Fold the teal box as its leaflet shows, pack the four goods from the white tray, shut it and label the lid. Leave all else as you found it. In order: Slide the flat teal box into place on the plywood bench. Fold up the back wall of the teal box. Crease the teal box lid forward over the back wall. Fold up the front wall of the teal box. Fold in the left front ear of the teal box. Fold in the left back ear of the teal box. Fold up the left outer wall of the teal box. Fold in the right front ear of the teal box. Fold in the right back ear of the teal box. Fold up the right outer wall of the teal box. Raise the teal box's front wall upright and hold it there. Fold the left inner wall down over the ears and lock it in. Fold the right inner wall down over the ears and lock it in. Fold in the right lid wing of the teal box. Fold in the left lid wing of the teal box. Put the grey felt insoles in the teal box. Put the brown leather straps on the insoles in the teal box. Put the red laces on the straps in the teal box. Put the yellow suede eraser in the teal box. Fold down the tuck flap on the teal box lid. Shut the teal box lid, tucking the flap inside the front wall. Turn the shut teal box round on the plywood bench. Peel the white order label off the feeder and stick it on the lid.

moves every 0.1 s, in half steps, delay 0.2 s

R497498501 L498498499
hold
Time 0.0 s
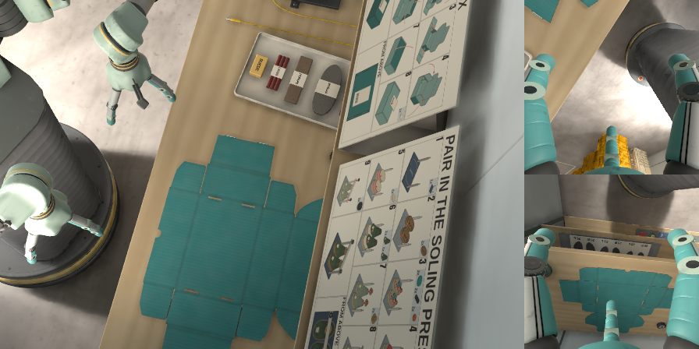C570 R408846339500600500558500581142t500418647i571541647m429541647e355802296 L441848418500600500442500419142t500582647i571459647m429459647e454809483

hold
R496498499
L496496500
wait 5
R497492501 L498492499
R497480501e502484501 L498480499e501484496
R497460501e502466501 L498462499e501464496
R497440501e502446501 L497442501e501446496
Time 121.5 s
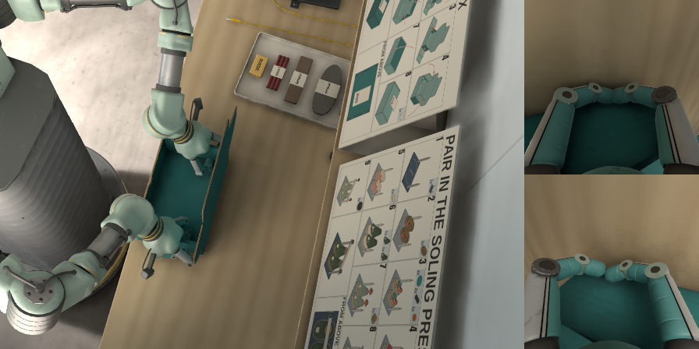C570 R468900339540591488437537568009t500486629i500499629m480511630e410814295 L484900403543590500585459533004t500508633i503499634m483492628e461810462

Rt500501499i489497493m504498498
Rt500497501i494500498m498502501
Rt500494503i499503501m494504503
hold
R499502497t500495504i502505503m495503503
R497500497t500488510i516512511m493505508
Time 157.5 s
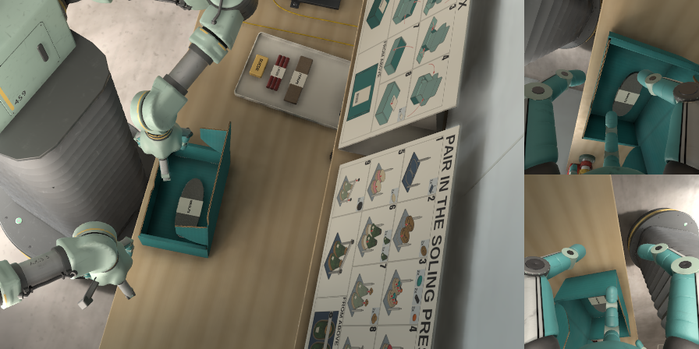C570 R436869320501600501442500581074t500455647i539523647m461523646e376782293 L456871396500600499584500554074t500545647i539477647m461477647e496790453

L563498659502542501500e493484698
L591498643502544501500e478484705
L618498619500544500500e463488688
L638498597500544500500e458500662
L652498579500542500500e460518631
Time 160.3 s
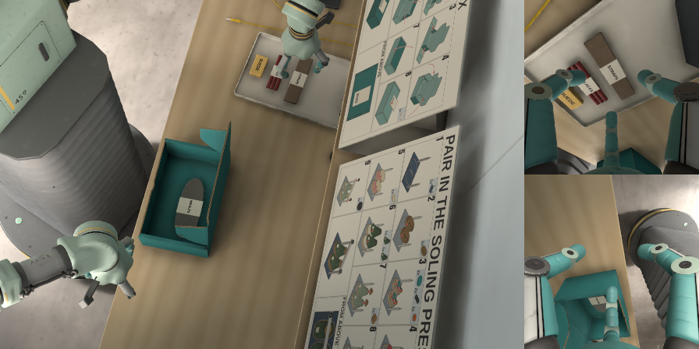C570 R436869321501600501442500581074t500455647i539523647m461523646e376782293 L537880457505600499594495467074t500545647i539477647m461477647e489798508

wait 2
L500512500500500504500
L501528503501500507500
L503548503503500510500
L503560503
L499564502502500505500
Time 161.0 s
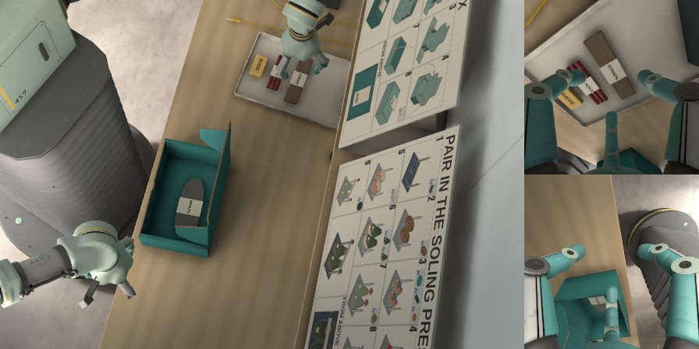C570 R436869321501600501442500581074t500455647i539523647m461523646e376782293 L537882457503600499594497467074t500545647i539477647m461477647e490800506

L499560502
L497550501
L497540501
L496526499
hold
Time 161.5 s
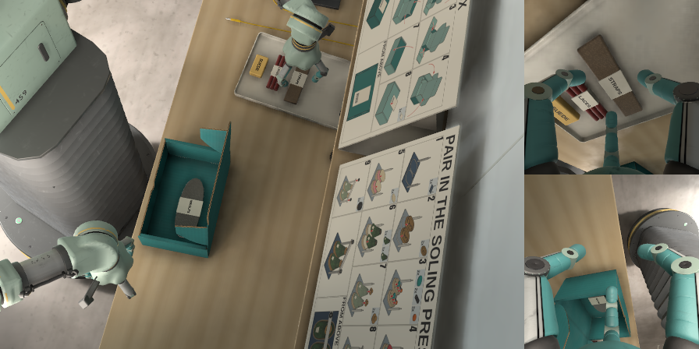C570 R436869321501600501442500581074t500455647i539523647m461523646e376782293 L537894458500600500594500467074t500545647i539477647m461477647e492806503

hold
hold
hold
Lt500496500i496502500m504502500
Lt500488500i490506500m510506500
Lt500488500i490506500m510506500
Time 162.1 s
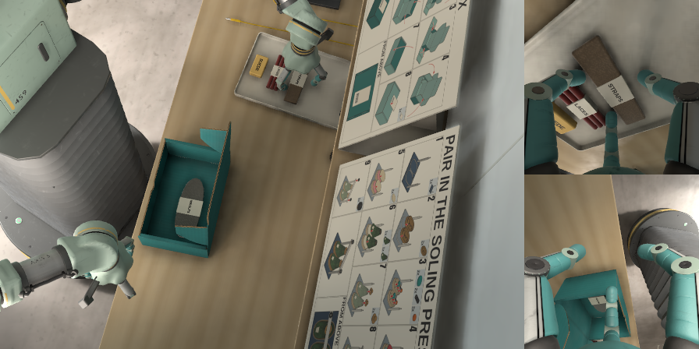C570 R436869321501600501442500581074t500455647i539523647m461523646e376782293 L537897458500600500594500467074t500545647i539477647m461477647e492807502

L497496501t500487500i490506500m510506500
Lt500487500i489506500m511506500
Lt500499500i489506500m507505500
Lt500497499i494505499m502502499
Lt500493497i496505497m506505497
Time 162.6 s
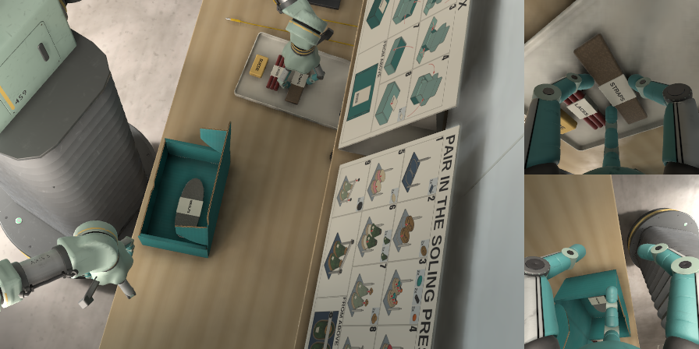C570 R436869321501600501442500581074t500455647i539523647m461523646e376782293 L537897458500600500594500467048t500531648i527483648m472483648e492807502

Lt500485495i495506495m510507495
Lt500483494i491508494m513510494
Lm511511495
Lt500486495i491509496
Li492509497m509512496
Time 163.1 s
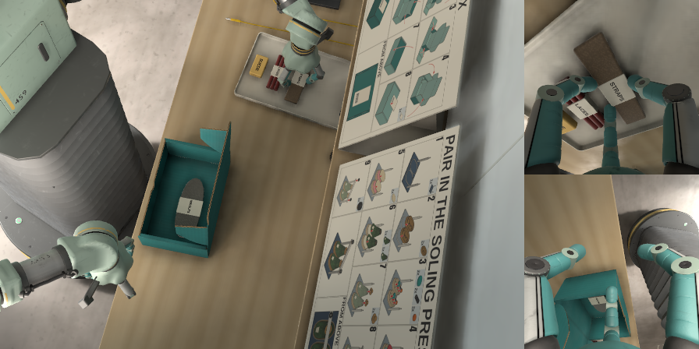C570 R436869321501600501442500581074t500455647i539523647m461523646e376782293 L537897458500600500594500467043t500531647i524484645m476483646e492807502

hold
hold
L498476499
L498452499i493510496m509512495
L498416499499500497500
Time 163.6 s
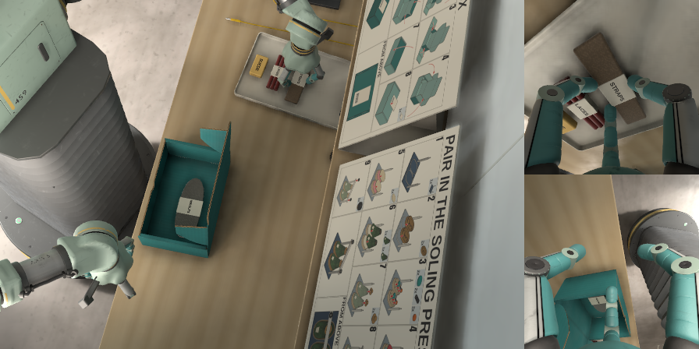C570 R436869321501600501442500581074t500455647i539523647m461523646e376782293 L537897458500600500594500467043t500531647i523485646m475484646e492807502

L494388500500500496500
L475370492497500490500
L453368483498498484500i494509497m508512496e473438545
L413400465498498488500e475452540
L380438449499496497500e485466520
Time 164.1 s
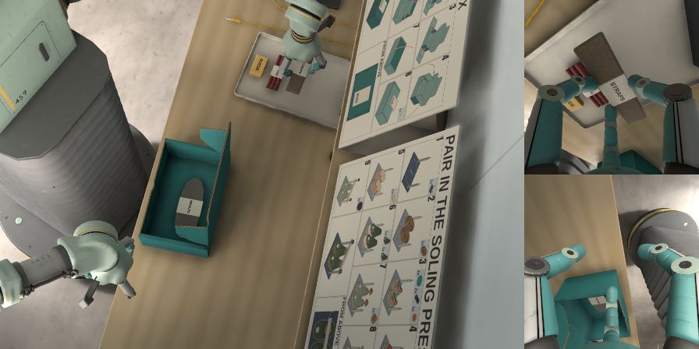C570 R436869321501600501442500581074t500455647i539523647m461523646e376782293 L535878457504600499594496467043t500532647i523485646m475484646e488798508

L354472439500494506500
L344490433503494510500i495509497m507513495
L338494430503494510500
L336496430503496510500
L336496431501494509500
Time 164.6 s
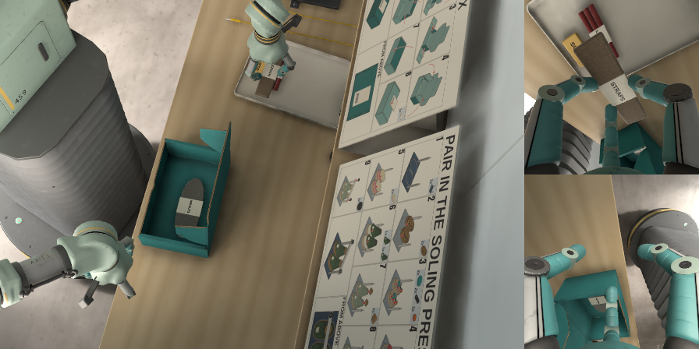C570 R436869321501600501442500581074t500455647i539523647m461523646e376782293 L511870445504600500595496470043t500532647i523485646m475485646e487793510

L336496430
L339498428500494504500i496510497m507512496e534496410
L344498422499494502500e538492386
L354498408499494502500
L369498391499494502500
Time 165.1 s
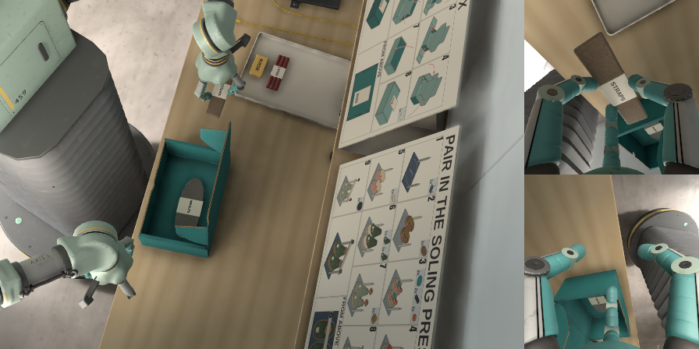C570 R436869321501600501442500581074t500455647i539523647m461523646e376782293 L481870431500600500596500473043t500533647i524486646m475485646e492792498

L394498368499494502500
L420498351499494502500
L447498338499494502500i497510497
L471498333499494502500e482506325
L494498329498494499500
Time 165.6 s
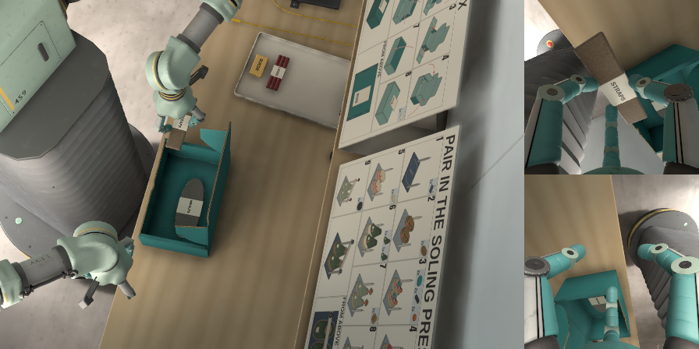C570 R436869320501600501442500581074t500455647i539523647m461523646e376782293 L462870407500600501597500476043t500533647i524486646m475485646e497793464

L513498330498494499500
L526506336498494499500
L533522349
L525554389498496499500
L517584431
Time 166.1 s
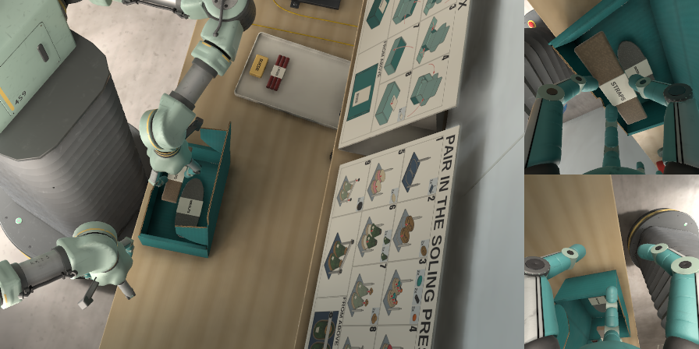C570 R436869320501600501442500581074t500455647i539523647m461523646e376782293 L464871375500600501598500480044t500533647i524486645m475485646e492794436

L509602471
L506604491
L502586501
L499566502
L499540502
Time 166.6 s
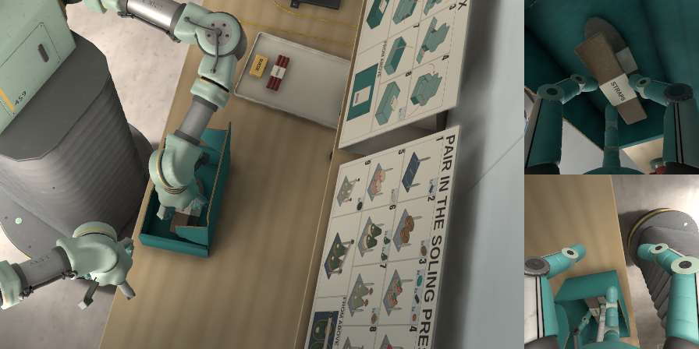C570 R436869320501600501442500581074t500455647i539523647m461523646e376782293 L466888366500600501598500481044t500533647i524486645m475485646e489807428

hold
L499506504
hold
hold
hold
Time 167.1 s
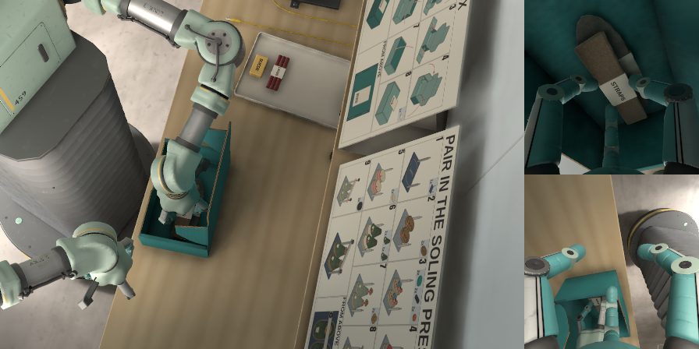C570 R436869320501600501442500581074t500455647i539523647m461523646e376782293 L466894366500600500598500481044t500533647i524486645m475485646e489810428

hold
hold
L500498504
hold
L502498505t500483494i497509498
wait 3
Lt500488497i497506499m506507498
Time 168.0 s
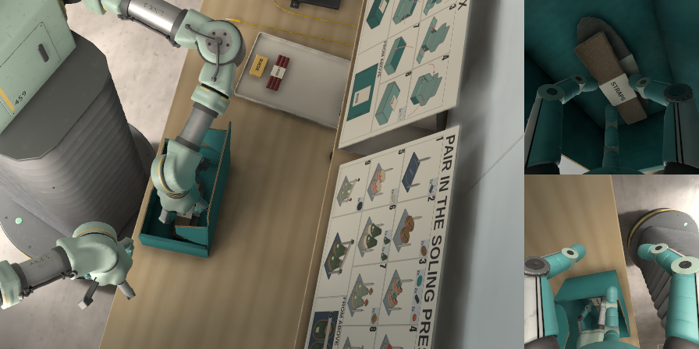C570 R436869320501600501442500581074t500455647i539523647m461523646e376782293 L467894366500600500598500481044t500533647i524486646m475485646e489810428

Lt500496499i499502499m502503499
Lt500501500i501500500m499500500
Lt500502500i502499500m498500500
Lt500503500i503499500m497499500
Lt500504500i504498500m496498500
Lt500503499i506497500m494498500
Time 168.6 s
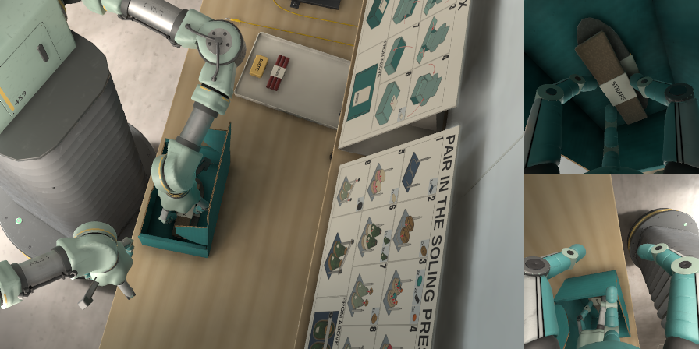C570 R436869320501600501442500581074t500455647i539523647m461523646e376782293 L467894366500600500598500481047t500535647i525485646m474484646e489810428

Lt500501499
Lm497499501
Lt500499500i502499501
hold
hold
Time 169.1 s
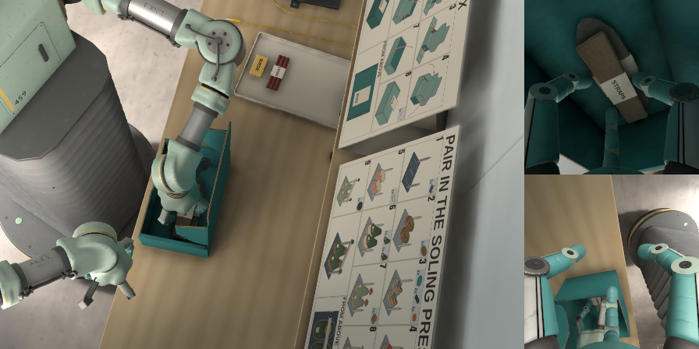C570 R436869320501600501442500581074t500455647i539523647m461523646e376782293 L467894366500600500598500481058t500538647i532481647m468482647e489810428

L499476504t500508500i508495500m492495500
L499452504t500510500i509495500m491495500
L499416504
L496392509
L480388539
L462400577499502502500
L445428616499504502500
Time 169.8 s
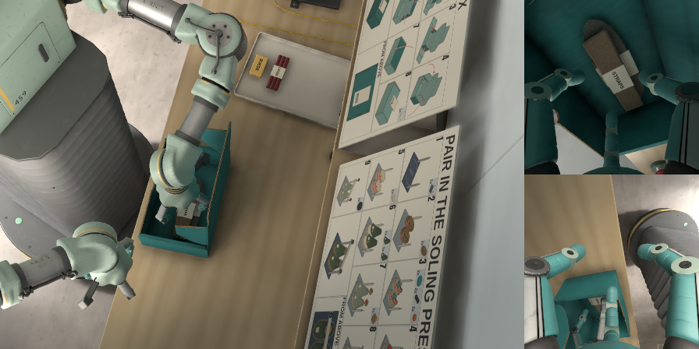C570 R436869320501600501442500581074t500455647i539523647m461523646e376782293 L467883367500600500598500481078t500547647i541477647m460477647e490801430

L438454643
L442474660500506500500
L455486670
L477492674502506501500e526488633
L500494675502506501500e519488655
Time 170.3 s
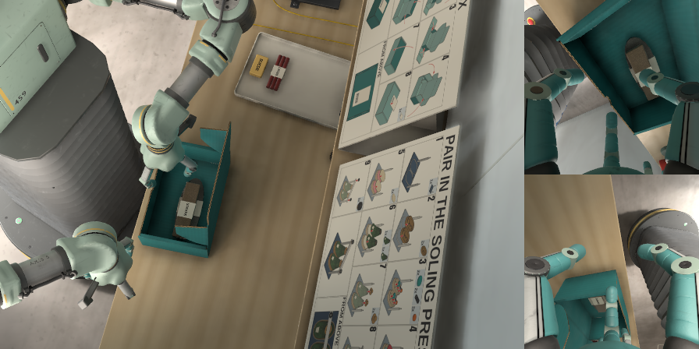C570 R436869320501600501442500581074t500455647i539523647m461523646e376782293 L457871389500600499598500479078t500547647i541477647m459477647e495794447

L531496670502506501500e510488679
L554496664502506501500e494492701
L582498650502506501500e478496713
L603498634e461498704
L624498615502506501500
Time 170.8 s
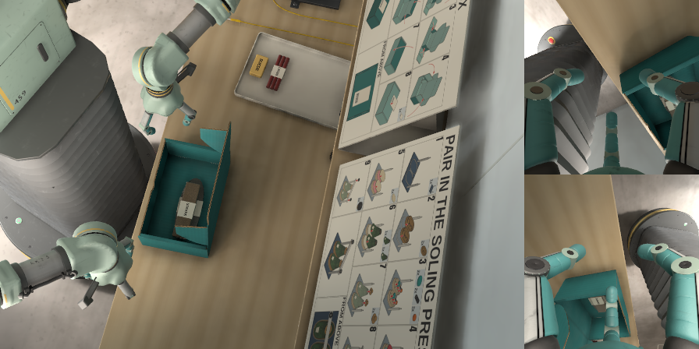C570 R436869320501600501442500581074t500455647i539523647m461523646e376782293 L460870420500600499597500475078t500547647i541477647m459477647e496792481

L639498599
L650498589501506498500
L654498584501506498500
L655498582501506498500
L655498582501506498500
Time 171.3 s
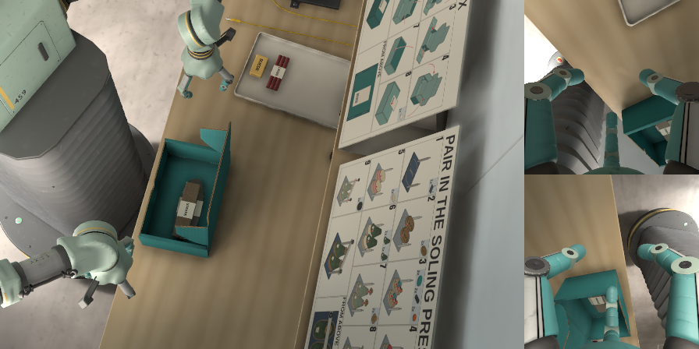C570 R436869321501600501442500581074t500455647i539523647m461523646e376782293 L484870441499600500596500472078t500547647i541477647m459477647e486794511

L655498582501506498500e482500529
L652500579501506498500e494502510
L632516568e503512499
L607534556501504498500e511526489
L567550536e512528487
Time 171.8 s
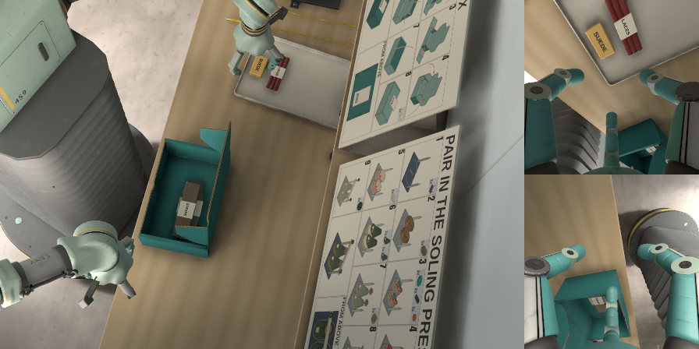C570 R436869321501600501442500581074t500455647i539523647m461523646e376782293 L513871457499600500595501469078t500547647i541477647m459477647e482795518

L535554521
L512540507
hold
hold
hold
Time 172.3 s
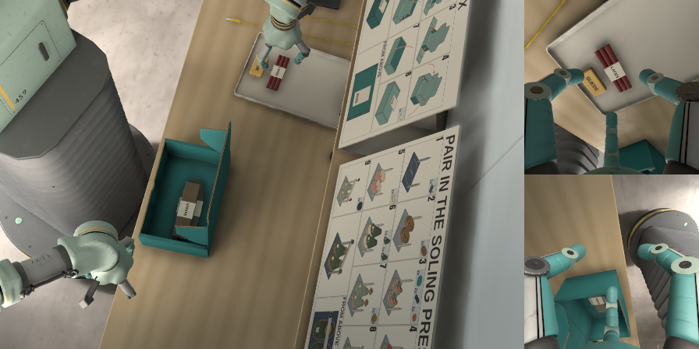C570 R436869321501600501442500581074t500455647i539523647m461523646e376782293 L525879463500600500595500468078t500547647i541477647m459477647e484799517

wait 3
L494496498
hold
hold
L496496499
hold
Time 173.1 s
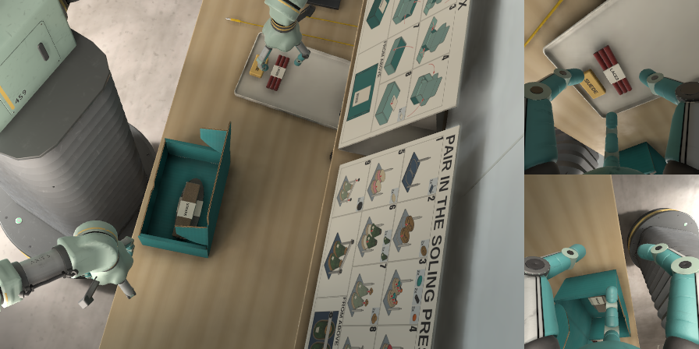C570 R436869321501600501442500581074t500455647i539523647m461523646e376782293 L524880463500600500595500468078t500547647i541477647m459477647e484800517

hold
L497512497500502500500
L495528496
L496548494500504500500
L495560496
L497562497
L496560499
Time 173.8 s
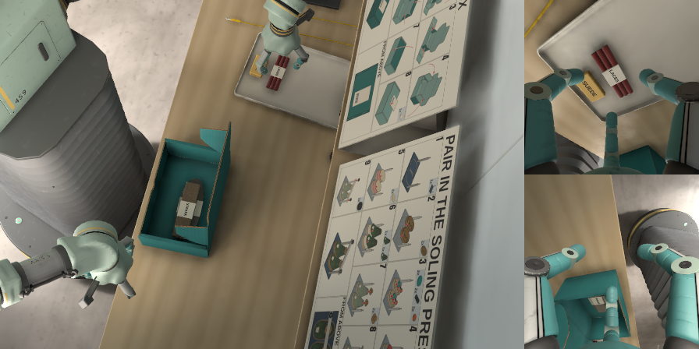C570 R436869321501600501442500581074t500455647i539523647m461523646e376782293 L524886462500600500594500466078t500547647i541477647m459477647e485802515

L496550499
L496542500
L496526500
hold
hold
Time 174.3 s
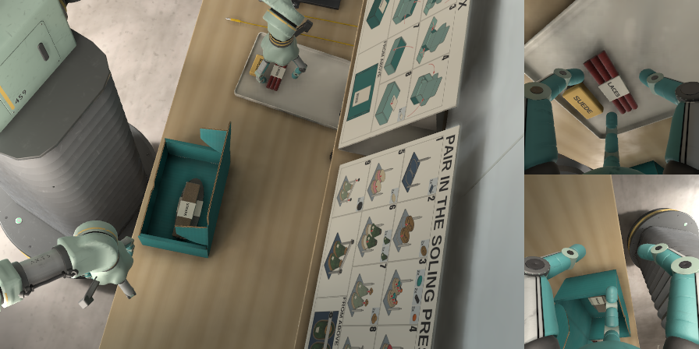C570 R436869321501600501442500581074t500455647i539523647m461523646e376782293 L524896462500600500594500466078t500547647i541477647m459477647e486806513

L498498499
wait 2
Lt500492500i493504500m507504500
Lt500488500i489506500m510506500
Lt500488500m511506500
Lt500488500i489506500m511506500
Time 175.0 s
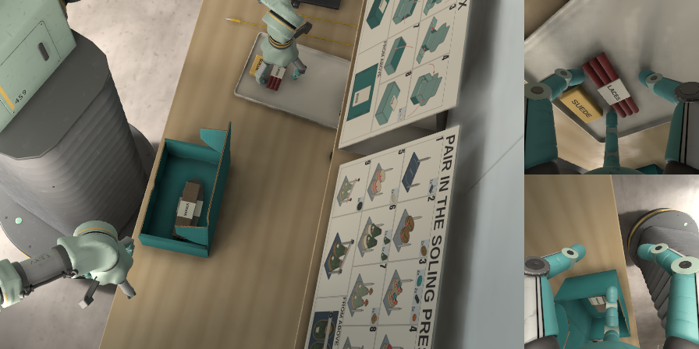C570 R436869321501600501442500581074t500455647i539523647m461523646e376782293 L524897462500600500594500466067t500541647i536479647m464479647e486806513

Lt500488500i489506500m511506500
Lt500488500i489506500m511506500
Lt500494500i489507500m511507500
Lt500497498i497503498m504503498
Lt500493496i493506495m507506495
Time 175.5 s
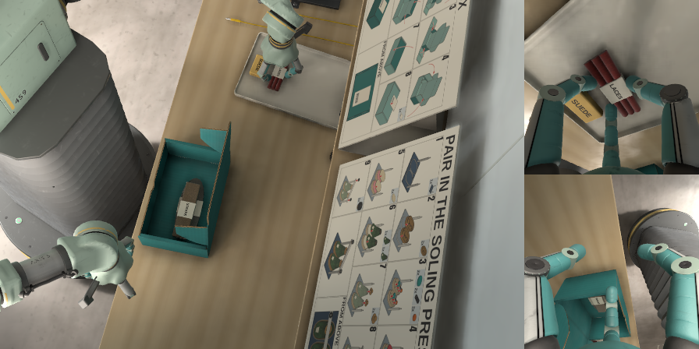C570 R436869321501600501442500581074t500455647i539523647m461523646e376782293 L524897462500600500594500466040t500529648i524485648m477485648e486806513

Lt500488495i489508493m512508493
Li489508494
Lt500487496m511508495
Lt500488496
hold
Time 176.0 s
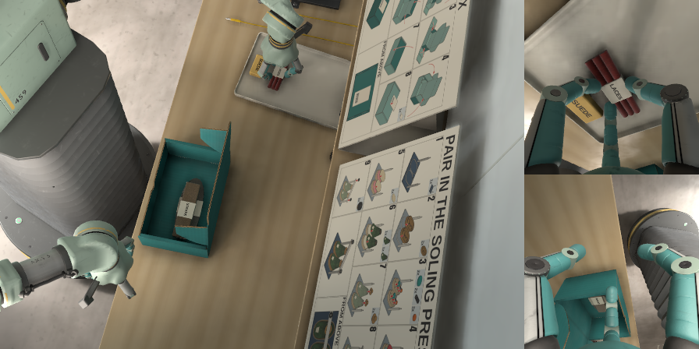C570 R436869321501600501442500581074t500455647i539523647m461523646e376782293 L524897462500600500594500466034t500527646i520487645m480486646e486806513

hold
L498476499
L498452499
L498416499
L494390498
L480370490e487448516
L458368476
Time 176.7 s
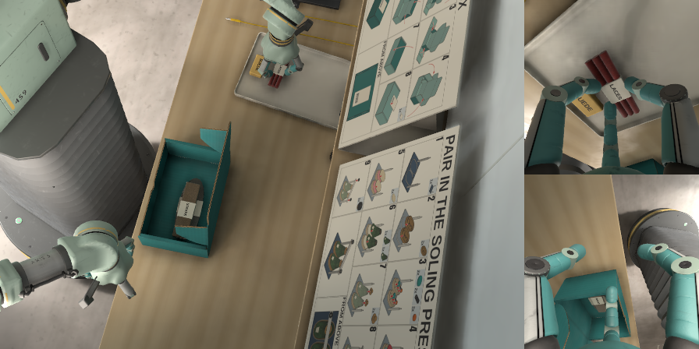C570 R436869321501600501442500581074t500455647i539523647m461523646e376782293 L524890462500600500594500466033t500527646i519487645m480486646e485803515

L421400455500498500500
L386438435502496501500
L362472420502494501500
L352488412502494501500
L348496411499494502500e531490439
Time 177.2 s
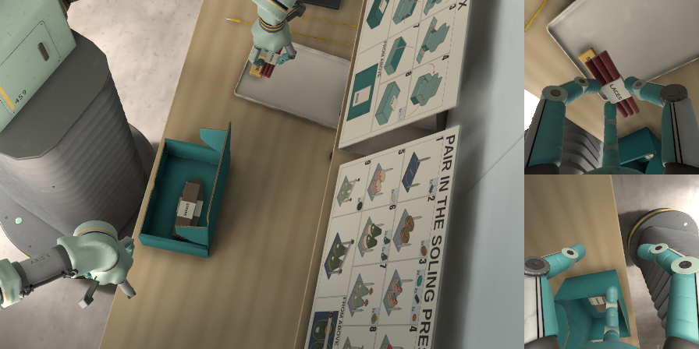C570 R436869321501600501442500581074t500455647i539523647m461523646e376782293 L513871455500600500594500467033t500527646i519487645m480486646e484796517

L347498410499494502500m509509495
L347498408497494501500
L348496406499492502500
L356498397499492502500
L367498386499492502500e545498324
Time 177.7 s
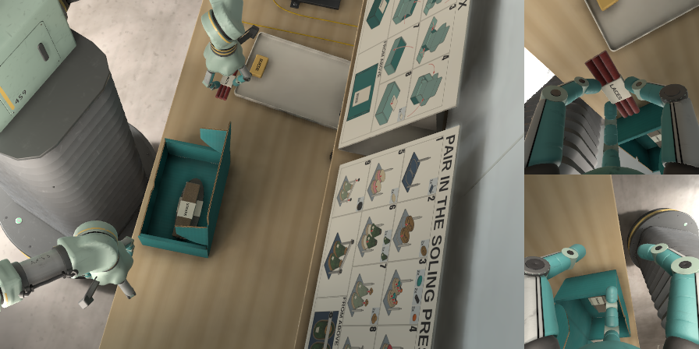C570 R436869321501600501442500581074t500455647i539523647m461523646e376782293 L485870437500600500596500471033t500527646i519487645m480487645e491794503

L389498369499492502500
L412498354
L437498341499492502500
L460498333
L483498329498492499500
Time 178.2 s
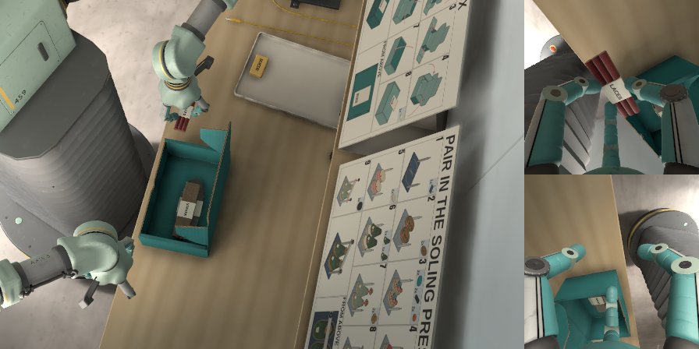C570 R436869320501600501442500581074t500455647i539523647m461523646e376782293 L464870413500600501597500475033t500527646i519488645m480487645e498794468

L500498330498494499500
L519500331498494499500
L528508339498494499500
L529538369
L522570408498496499500
